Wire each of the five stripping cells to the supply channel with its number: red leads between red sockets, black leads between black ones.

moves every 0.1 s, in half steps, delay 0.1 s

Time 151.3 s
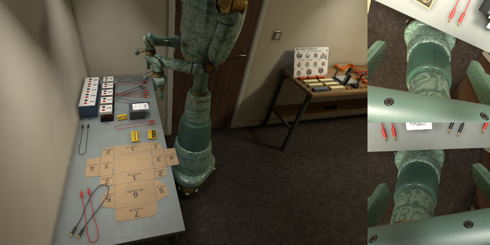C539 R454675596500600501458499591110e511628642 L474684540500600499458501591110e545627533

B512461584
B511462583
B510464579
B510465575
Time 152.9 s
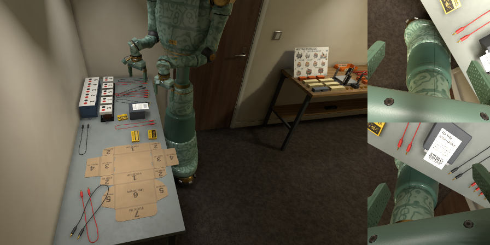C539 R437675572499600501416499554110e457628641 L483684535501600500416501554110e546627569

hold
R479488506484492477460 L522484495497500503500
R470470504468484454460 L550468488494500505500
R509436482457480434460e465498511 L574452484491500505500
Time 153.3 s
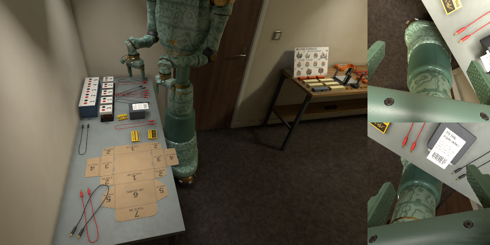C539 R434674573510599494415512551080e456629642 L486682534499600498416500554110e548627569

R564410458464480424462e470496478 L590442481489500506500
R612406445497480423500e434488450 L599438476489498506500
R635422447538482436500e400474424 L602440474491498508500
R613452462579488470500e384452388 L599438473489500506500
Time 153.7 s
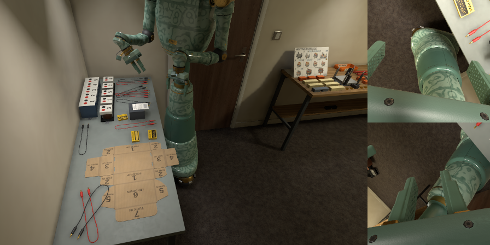C539 R449657564559579486428560536032e446627639 L504670531494599491416500554110e564628574

R569482480600494506500 L594440476489500506500
R499524514600508540500 L573452482491500505500
R445552540585520557500 L551468490494500502500
R445542537550518542500 L526484497
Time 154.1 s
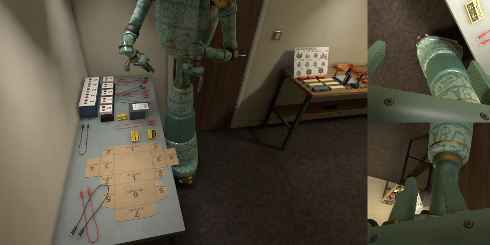C539 R459656562553576537427519566032e425615616 L521659526489598484416500554110e581625577

hold
R495502504 L500498500
hold
hold
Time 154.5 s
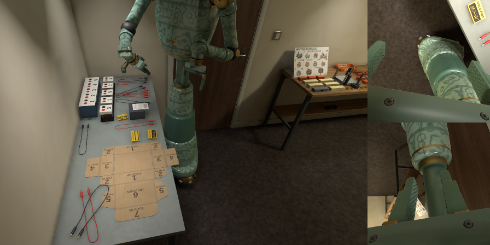C539 R454660566546577545430500571032e420610612 L523658526490598483416500554110e584625577

hold
hold
R501500502
R503500500
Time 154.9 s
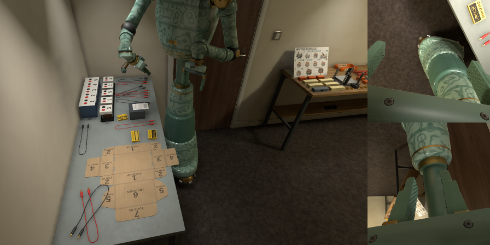C539 R454660565546577545430501571032e420611612 L523658526490598483416500554110e584625577

hold
hold
hold
Re493494495 L501502502
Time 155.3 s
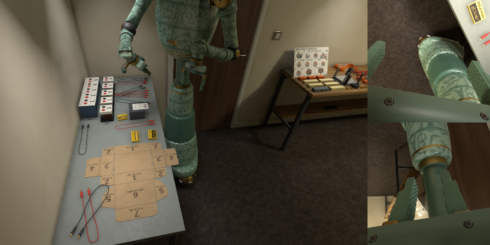C539 R454660565546577545430501571032e421611612 L523658525490598483416500554110e584625577

R500506500e482492494 L501506502e503506500
R498516501e475496492 L500516500e503516500
R500526500e475506492 L500524500e500528500
R500532500e478514492 L500532500e500536503
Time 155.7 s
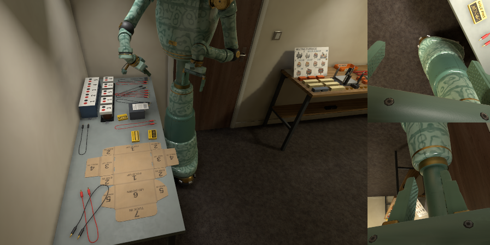C539 R454663565546577545429500571032e418610611 L523660526490598483416500554110e584626577

R500540500e482522491 L500540500e500540503
R498546501e487526493 L500548500e503540503
R498550501e491528492 L500552500e505540503
R500546500e492530493 L501546502e503540503
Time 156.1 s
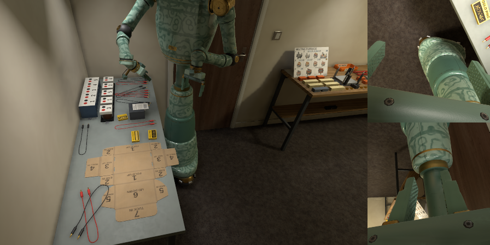C539 R454672565546577545429501571032e414614610 L523669526490598483416500554110e584634577

R500542500e492532493 L500540500e501542502
R501540502501500502500e492532496 L500538500e500542503
R500540500e493532495 L500540500e501542502
R500538500e492534496 L500538500e500542503
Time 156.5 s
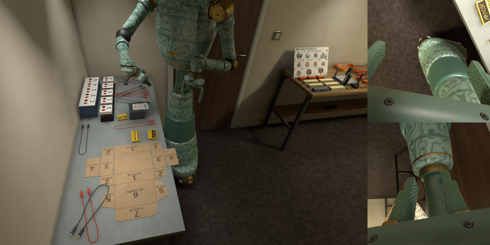C539 R454681565545577545429500571032e412620609 L523679526490598483416500554110e584642577

R500540500e493536498 L500540500e501542502
R500540500e493534498 L498540501e500542503
R498540501e493534498 L501540502e500542503
R500542503e493536498 L501542502e501542502
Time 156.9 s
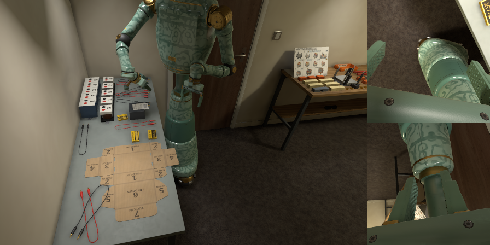C539 R454690565545577545429500571032e411628608 L523687526490598483416500554110e584651578

R501542502e493536498 L500542500e501542502
R500538500e495536497 L500540500e500542503
R500540500e495536497 L500542500e500542503
R500542500e495538497 L501542502e501542502
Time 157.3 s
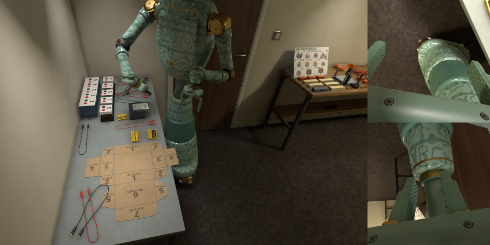C539 R454698565545577545429500571032e410635607 L523696525490598483416500554110e584660578

R500540500e495536497 L500540503e500542503
R500542500e495536497 L500540500e500542503
R500540500e493536498 L500540500e498542501
R500542500e493538498 L500542500e500542500
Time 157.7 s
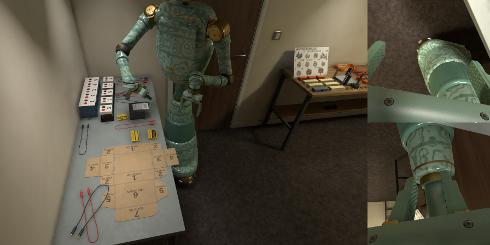C539 R454707565545577545429500571032e409643606 L523705526490598483416500554110e583669578

R500542500e495538497 L500542500e501542502
R501540502e495538497 L500540500e500542503
R501538502e493536498 L500538500e500542503
R500540500e492536496 L501540502e500542503
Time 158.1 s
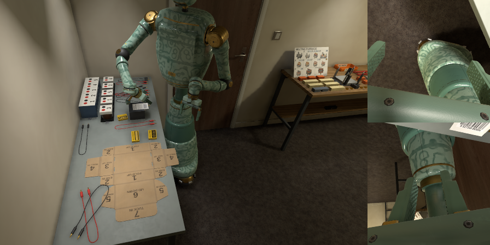C539 R454716565545577545429500571032e408651606 L523714526490598483416500554110e583678578

R500544500e493536495 L501544502e500542503
R500542500e492538496 L500542500e500542503
R498540501e492536496 L500538500e498542501
R500538500e491534495 L500538500e497542503
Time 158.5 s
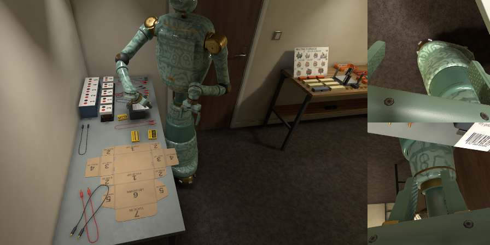C539 R454725565545577545429500571032e407658605 L523723526490598483416500554110e583687579

R500534500e489532496 L500536500e495542504
R500528500e486530496 L500528500e493542503
R500518500e489518496 L498518501e494530505
R500510500e493504495 L498510501e497516505
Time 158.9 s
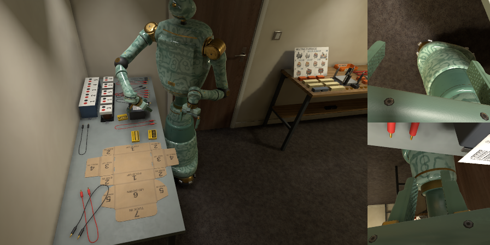C539 R454732565545577545429500571032e404665604 L523729526490598483416500554110e582695579

Le500502503
hold
R501500502
hold
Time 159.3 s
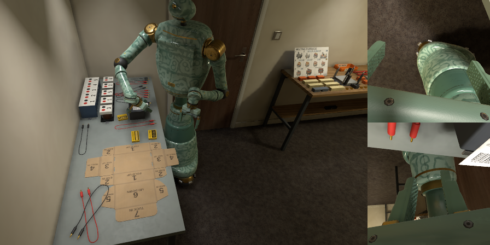C539 R454732565545577545429500571032e404665603 L523730526490598483416500554110e581697580

hold
R504530502500500500496
R508558501
R511572501
R513570500
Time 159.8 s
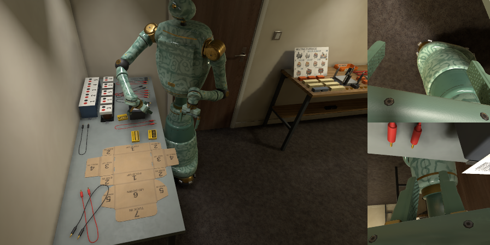C539 R455738566545576546429500571028e407668603 L523730526490598483416500554110e581697580

R508570501
R506562501
R503538500
hold
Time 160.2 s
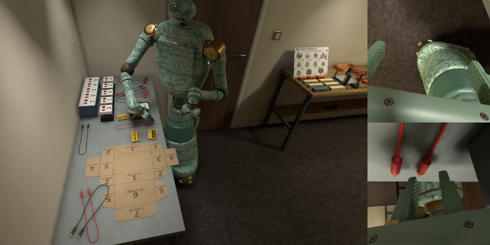C539 R457753566546576546429500571028e415675601 L523730526490598483416500554110e581697580

R500502500
hold
R500500500499502498500
R500504500
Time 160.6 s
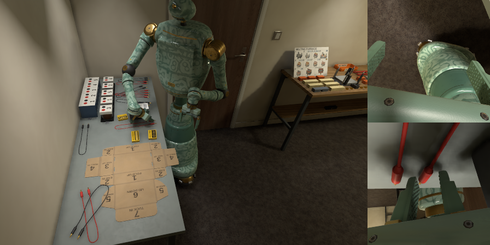C539 R457754566545577546429500571028e416676601 L523730526490598483416500554110e581697580

R500510500
R500512500
R500510500
R500510500
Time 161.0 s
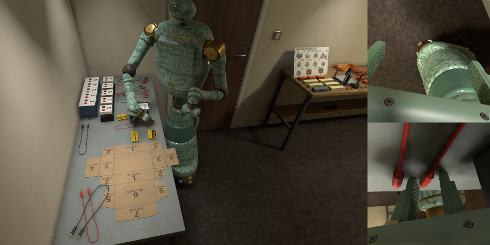C539 R457756566546576545430501571028e418677601 L523730526490598483416500554110e581697580

R500500500
hold
hold
hold
